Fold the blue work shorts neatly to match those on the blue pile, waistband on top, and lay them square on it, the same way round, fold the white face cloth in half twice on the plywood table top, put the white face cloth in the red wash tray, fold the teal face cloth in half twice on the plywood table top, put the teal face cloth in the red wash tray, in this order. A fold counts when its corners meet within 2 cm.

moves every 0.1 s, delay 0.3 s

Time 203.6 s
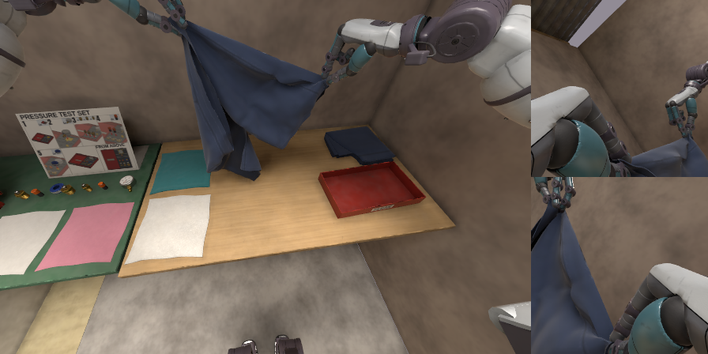C551 R546554384465585539443447563000t520546653i525562654m509555579e666551277 L456526382566571526434571474000t519455654i529438655m506439655e350556277

hold
hold
hold
hold
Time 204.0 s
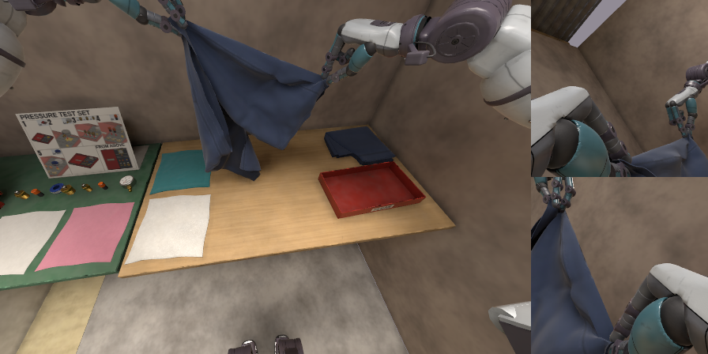C551 R546554384465585539443447563000t520546653i525562654m509555579e666551277 L456526382566571526434571474000t519455654i529438655m506439655e350556277

hold
hold
hold
hold
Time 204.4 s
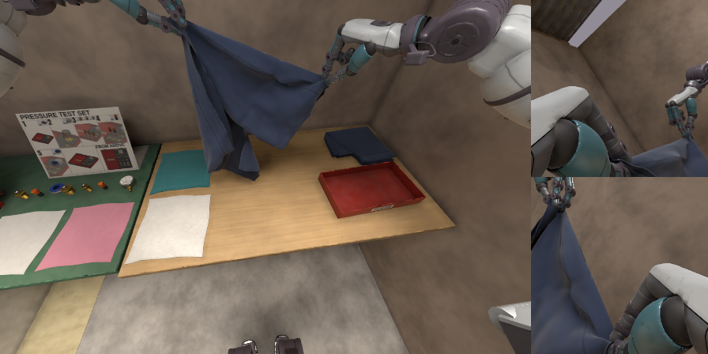C551 R546554384465585539443447563000t520546653i525562654m509555579e666551277 L456526382566571526434571474000t519455654i529438655m506439655e350556277

hold
hold
hold
hold
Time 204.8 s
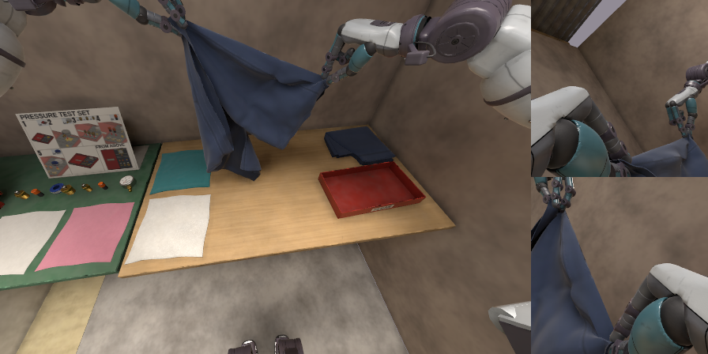C551 R546554384465585539443447563000t520546653i525562654m509555579e666551277 L456526382566571526434571474000t519455654i529438655m506439655e350556277

hold
hold
hold
hold
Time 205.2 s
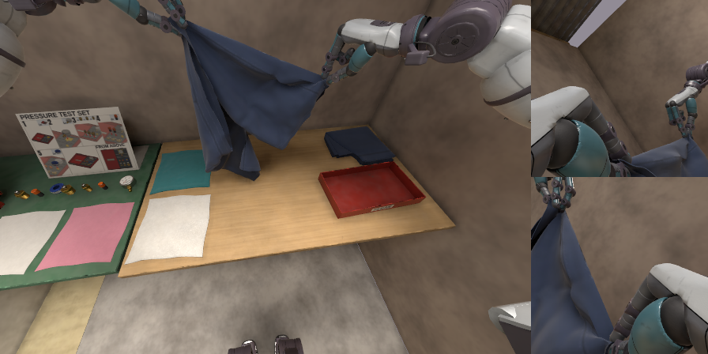C551 R546554384465585540443447563000t520545653i525562654m509555579e666551277 L456526382566571526434571474000t519455654i529438655m506439655e350556277

hold
R496504502500500501500 L504496501
R490509505501500502500 L509492502
R484516509502500502500 L514488503
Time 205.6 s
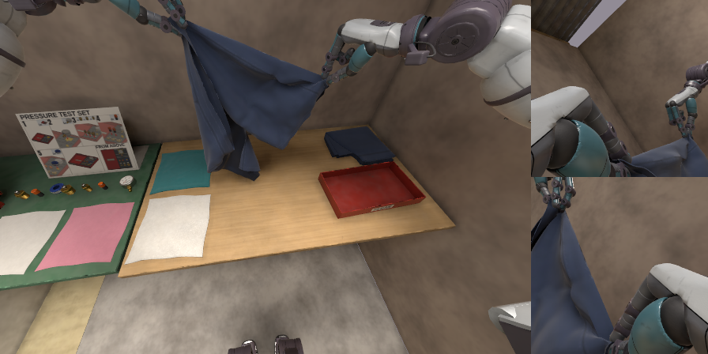C551 R546554384465585539443447563000t520545653i525562654m509555579e666551277 L456526382566571526434571474000t519455654i529438655m506439655e350556277

R480520512503500502500 L518485504
R476524514503500502500 L522481505
R473526515503501503500 L524478506e511485518
R472527515503501503500e485522520 L525477505e511483518
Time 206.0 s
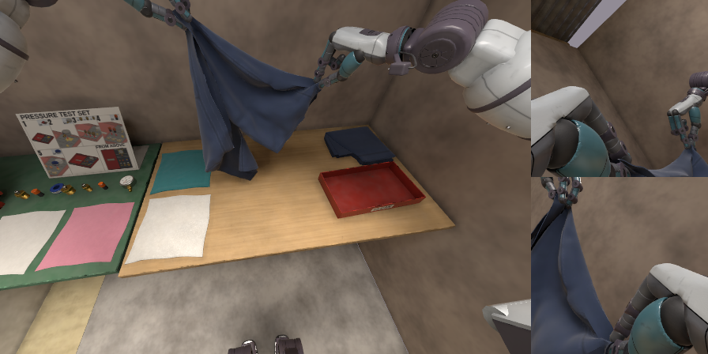C551 R541558387463584541444445562000t520545653i525562654m509555579e664554280 L460523383566571526434571474000t519455654i529438655m506439655e351555280

R472526514504500503500e484523519 L524478505e512484517
R474524513504500503500e484525517 L523480504e512486516
R477522512503500503500e484526514 L520482503e511488514
R482517509503500502500e487522511 L515486503e508490510
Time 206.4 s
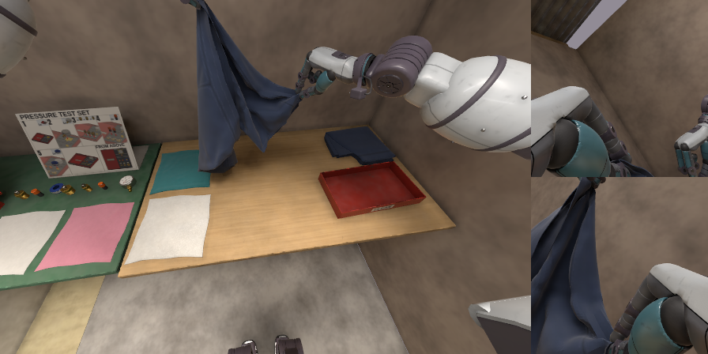C551 R529569393460580544447441560000t520545653i525562654m509555579e659562289 L470514386566571526434570474000t519455654i529438655m506439655e356549287

R487511506503500502500e491515507 L511488502
R493507503
L502497499
hold
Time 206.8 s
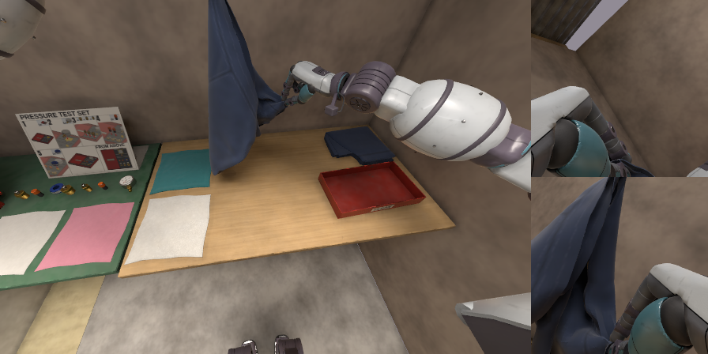C551 R520577398457577547449436558000t520545653i525562654m509555579e652571295 L478507387565571526434570474000t519455654i529438655m506439655e361544293

hold
hold
R500501500t505528489i505474488
Rt503511496i501493497m500499504
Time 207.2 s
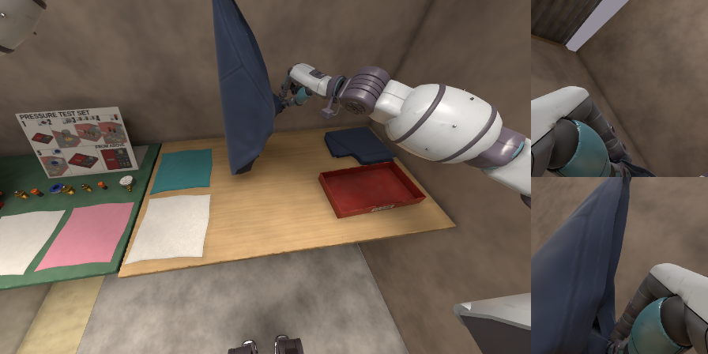C551 R519578398457576548449435557000t520545653i525562654m509555579e651573296 L479506387566571526434571474000t519455654i529438655m506439655e362543295

Rt501484500i497524502m500500507
Rt501468500i496539501m500498510
Rt502466500m500499510
Rt500480500i498523499m500500507
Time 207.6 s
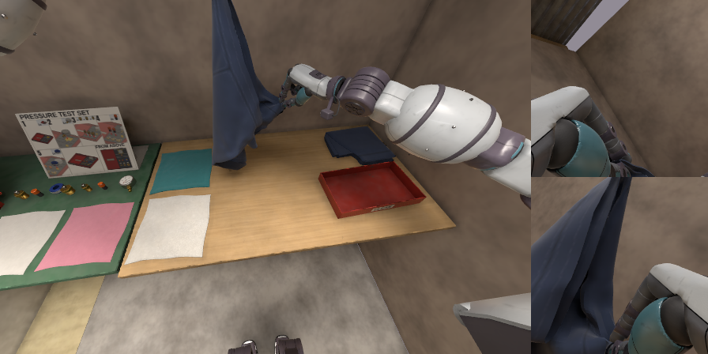C551 R519579398457576548449435557000t520544653i525562654m509555581e651574296 L479506387566571526434571474000t519455654i529438655m506439655e362543294

Rt500494500i499508499
Ri500503499
hold
hold
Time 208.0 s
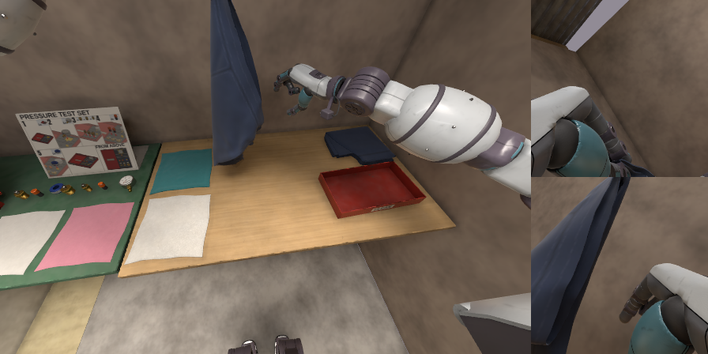C551 R519579398457576548449435557045t521512653i521602655m509554592e651574296 L479506387566571526434571474000t519455654i529438655m506439655e362543294

hold
hold
hold
hold
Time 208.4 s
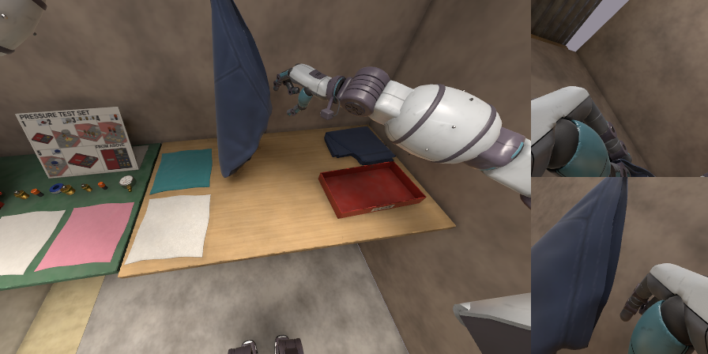C551 R519579398457576548449435557046t521513653i521603654m509554593e651574296 L479506387566571526434571474000t519455654i529438655m506439655e362543294

hold
hold
hold
hold
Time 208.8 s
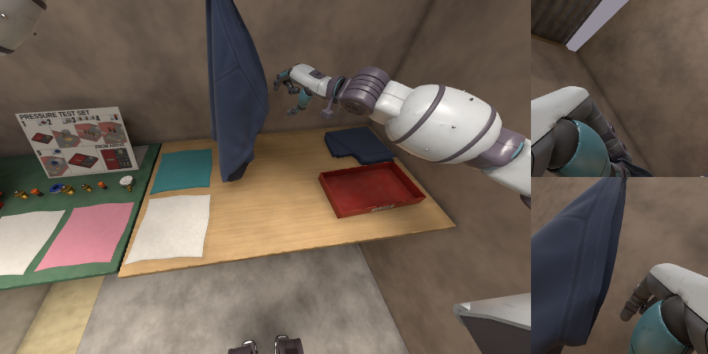C551 R519579398457576548449435557046t521513653i521603654m509554593e651574296 L479506387566571526434571474000t519455654i529438655m506439655e362543294

hold
hold
hold
hold
